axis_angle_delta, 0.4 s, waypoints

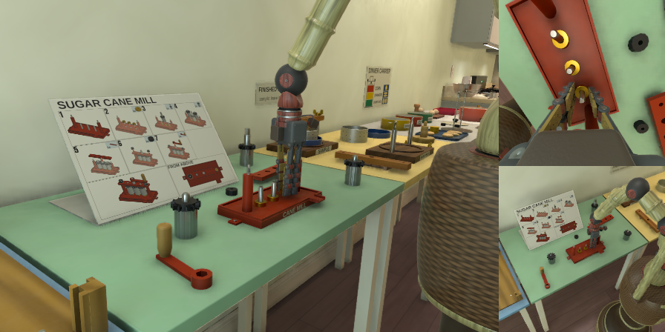R 511 172 45, 0 0 -100, 97 -24 0, 29. Base. Camera -101 991 355, 65 -72 -25, -73 -68 3

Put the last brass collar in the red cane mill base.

position: 0.0 0.0 -0.5; gripper: 2.0
base: 0.0 0.0 0.0
